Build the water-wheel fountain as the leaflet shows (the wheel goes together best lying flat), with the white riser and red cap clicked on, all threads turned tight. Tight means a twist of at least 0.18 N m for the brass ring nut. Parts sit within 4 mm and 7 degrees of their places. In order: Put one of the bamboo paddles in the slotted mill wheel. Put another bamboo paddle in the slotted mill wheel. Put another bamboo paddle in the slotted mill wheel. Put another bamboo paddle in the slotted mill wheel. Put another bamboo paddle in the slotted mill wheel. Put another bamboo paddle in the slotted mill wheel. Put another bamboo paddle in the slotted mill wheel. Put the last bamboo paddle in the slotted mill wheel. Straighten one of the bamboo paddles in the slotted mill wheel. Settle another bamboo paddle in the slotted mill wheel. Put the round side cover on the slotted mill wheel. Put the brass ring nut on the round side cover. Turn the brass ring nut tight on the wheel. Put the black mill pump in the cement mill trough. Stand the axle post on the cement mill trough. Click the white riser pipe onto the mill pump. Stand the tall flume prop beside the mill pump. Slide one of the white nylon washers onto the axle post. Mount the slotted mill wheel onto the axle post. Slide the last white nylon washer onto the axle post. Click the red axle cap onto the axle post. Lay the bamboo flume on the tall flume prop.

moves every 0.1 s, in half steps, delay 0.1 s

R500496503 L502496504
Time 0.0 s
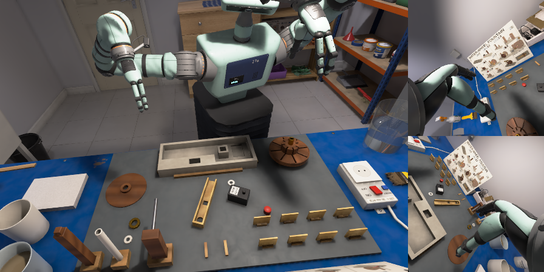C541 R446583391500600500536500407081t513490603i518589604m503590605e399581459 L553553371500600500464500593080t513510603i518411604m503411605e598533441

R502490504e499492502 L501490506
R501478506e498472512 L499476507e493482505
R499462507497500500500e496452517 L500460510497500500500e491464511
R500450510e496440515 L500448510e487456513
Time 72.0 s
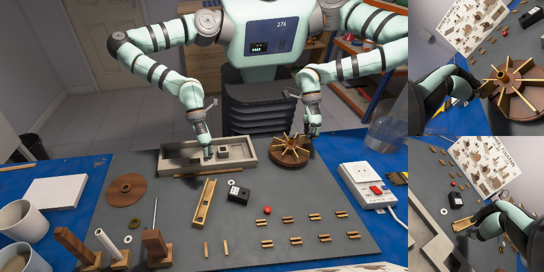C541 R492628376500600500525500403016t512525605i517554606m503553605e427558436 L582635399499600495488505599000t513467605i518456606m504454605e645560408

L500508503
L500520503
L496522502
L494520501
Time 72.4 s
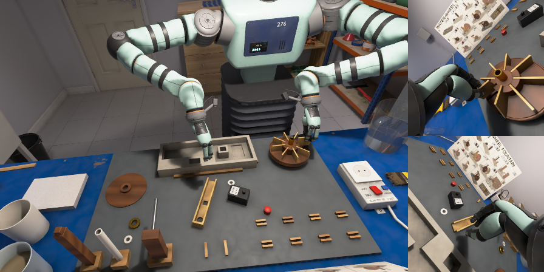C541 R492628376500600500525500403016t512525605i517554606m503553605e427558436 L581638399499600495488505599000t513467605i518456606m504454605e645563409

L496518502
L500518503e502524504
L500516503e506528508
L503514503e508528509
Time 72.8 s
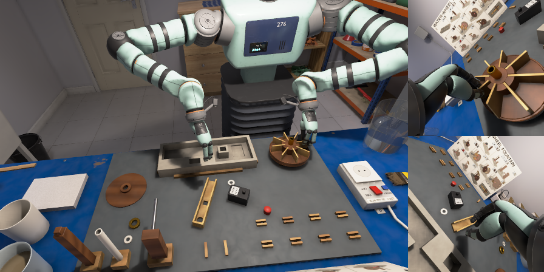C541 R492628376500600500525500403016t512525605i517554606m503553605e427558436 L581642399499600495488505599000t513467605i518456606m504454605e644567409

L503508503e505516507
Le503506503
hold
hold
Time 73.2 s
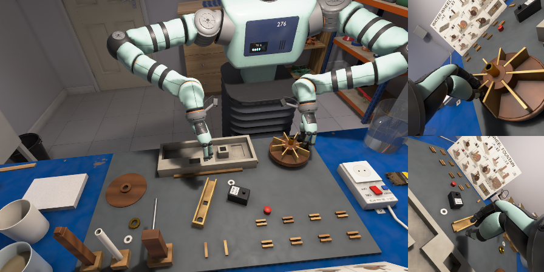C541 R492628376500600500525500403016t512525605i517554606m503553605e427558436 L581644399499600495488505599000t513467605i518456606m504454605e645571410

L502488501t501492498i499506498
L502474501t500497499i500502499m500501499
L502462501t500501500i500499500m500499500
L500452503m500498500
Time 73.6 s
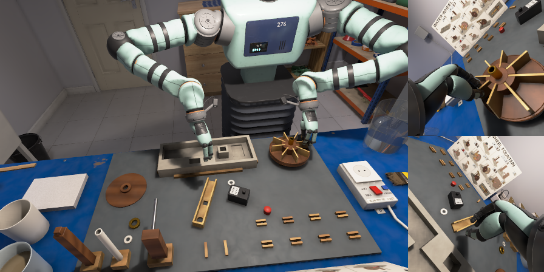C541 R492628376500600500525500403016t512525605i517554606m503553605e427558436 L581640399499600495488505599001t513468605i518455606m504454605e645569410

L500442503t500501500i500498500m500498500
L502438501t500502500i500498500m500497500
L502448501t500505500i500493500m500495500
L502464501t500506499i500493499m500495500e500466497
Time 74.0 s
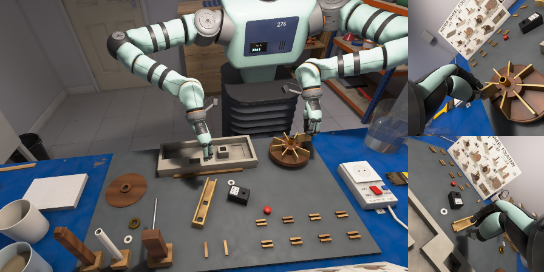C541 R492628376500600500525500403016t512525605i517554606m503553605e427558436 L581629399498600495488505599006t513470605i518453606m504451605e647561409

L500480503e497480497
L500492503t500502500
hold
hold
B498497504
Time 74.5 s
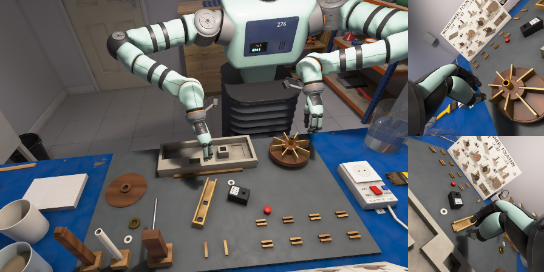C541 R492628376500600500525500403016t512525605i517554606m503553605e427558436 L581625399499600495488505599016t513475604i518446605m504447605e647557409

B493489517
B487477533
B481466548
B476458558
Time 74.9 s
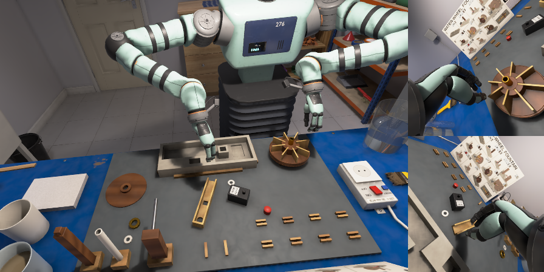C541 R494628375500600500530500405016t512525605i517554606m503553605e424558432 L581626402498600495483505598016t513475605i518446605m504447605e645557417

B474454564
B475454565
B477458559
B481465548
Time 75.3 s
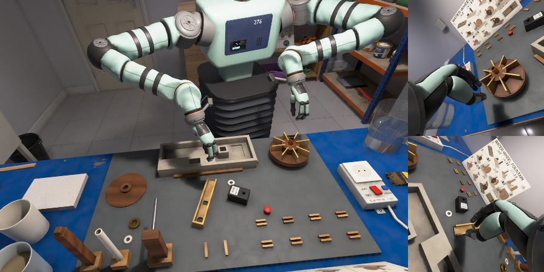C541 R494628376500600500548500412016t512525605i517554606m503553605e417558417 L574625419500600494465505593016t513475605i518446605m504447605e637557444

B486475535
B493488518
hold
hold
